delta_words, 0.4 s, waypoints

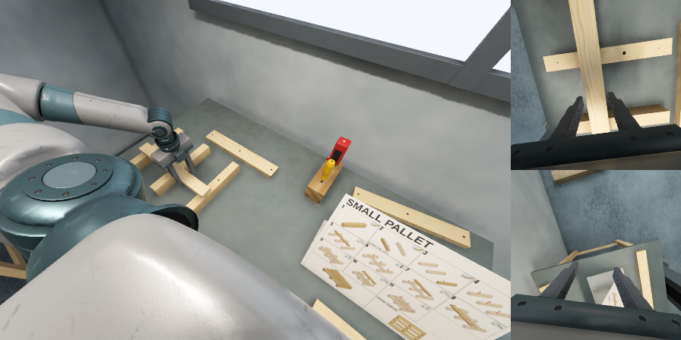R 656 450 -106, 0 100 0, -88 0 -48, 76. L -275 634 440, 0 100 0, 60 0 80, 55. Base. Head 37 54. Camera 728, 0 81 59, 100 0 0

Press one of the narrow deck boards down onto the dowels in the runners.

R right 0 tipaway 0 L right 24 near 20 tipaway 0 B500500500
